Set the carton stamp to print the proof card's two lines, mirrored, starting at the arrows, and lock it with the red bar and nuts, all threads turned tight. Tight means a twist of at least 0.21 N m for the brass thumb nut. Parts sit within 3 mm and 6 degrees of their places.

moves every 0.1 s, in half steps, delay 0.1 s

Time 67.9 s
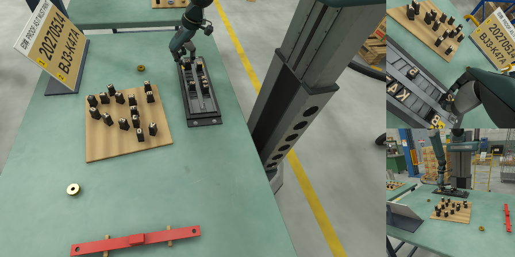C553 R498624419532594511406533491007t515531624i515562625m506544563e491477421

R497508497500498500500
R496504493
R498504494500498500500
R499508498
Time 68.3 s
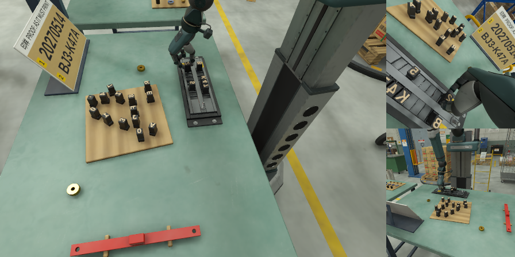C553 R497626418532594511406533490007t515531624i515561625m506544563e491480421

R501508502500502500500
R502506506
R505504509500504500500
R507504508
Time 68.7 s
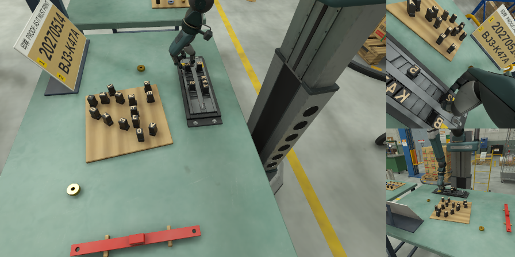C553 R498627419532594511406533491007t515530624i515561625m506544563e490481421

R506504504500502500500
hold
hold
R503502503t501506499i501494499
R503500503t501500500i500499500
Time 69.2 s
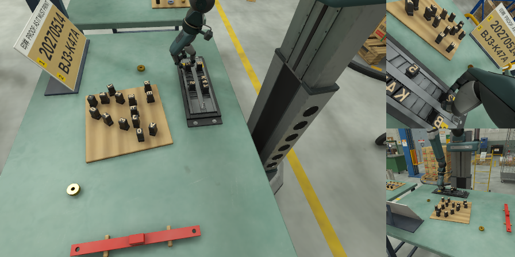C553 R498627420532594511406533492008t515530624i515562625m506544563e490482422

Rt500498500i500502500
Rt500496500i500504500
Rt500495500i500506500m500500502
Ri500506500m500497504
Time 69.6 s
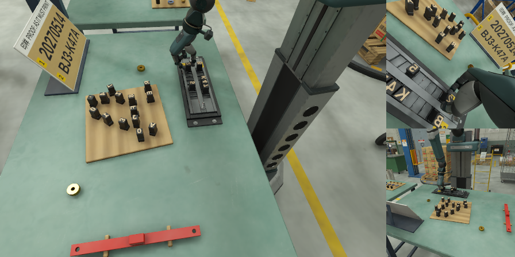C553 R498627420532594511406533492011t514528624i515564625m506544563e490482423

Rm500499509
Ri500501500m500499507
R500496500t501500500m500501506
R500474500m500500502
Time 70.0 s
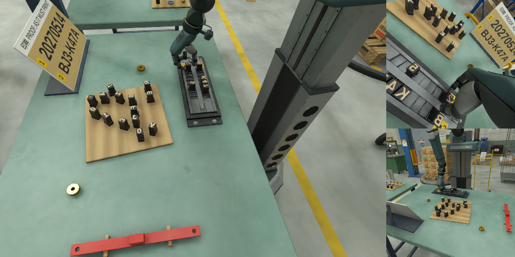C553 R499627420532594511406533492017t514524624i515570625m506543570e490482423

R499450496500498500500t501497500i500503500m500500502
R491434473502482499500m500501502
R481430447505460496500
R468454416509440495500
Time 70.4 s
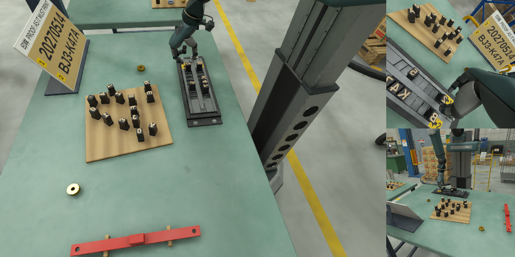C553 R498618418532594513407533487020t515522624i515572625m506543573e493472420

R459482394510428492500
R456498384511424494500
R457500382511424494500
R461502382511428494500
